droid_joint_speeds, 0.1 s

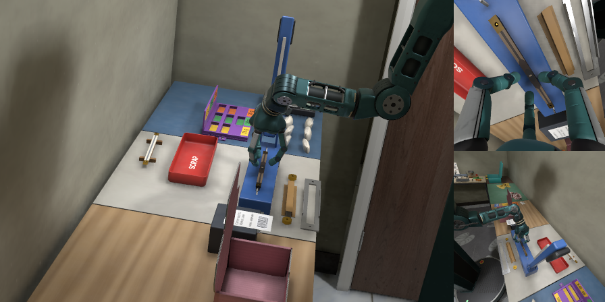R joints -26 6 89 -38 -78 -113, 435 76 115, 1 0 -100, -78 63 -1, 37, tips 0 -27 152, 23 13 153, -23 14 152. Torso joints 835. Base. Camera -256 1691 938, 40 -81 -42, -87 -49 11

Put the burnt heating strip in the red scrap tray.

[0.02, 0.01, -0.29, -0.04, 0.23, 0.17, 0.75, 0.000, 0.000, 0.000, 0.000, 0.000, 0.000, 0.000, 0.000, 0.000, 0.000, 0.000, 0.000, 0.00]
